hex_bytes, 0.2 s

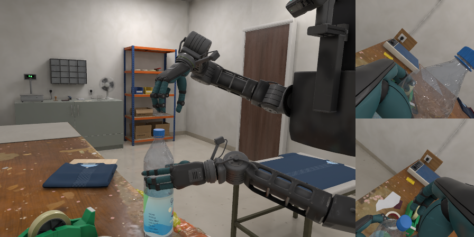R -20 86 764, -4 100 -6, -76 -7 -64, 48, tips 15 16 124, 24 78 125, 6 79 125, -10 40 66. L -50 271 745, -78 21 59, 60 1 80, 82, tips 14 1 125, 20 -98 126, 3 -93 125, -13 -94 122. Camera 479, 0 15 99, 100 -2 0

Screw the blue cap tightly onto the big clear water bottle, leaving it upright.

7D88CC8D08B37CF7147FB8008008008008008008008008008008008008008018018008008004F7800800800800800800800800800800800800
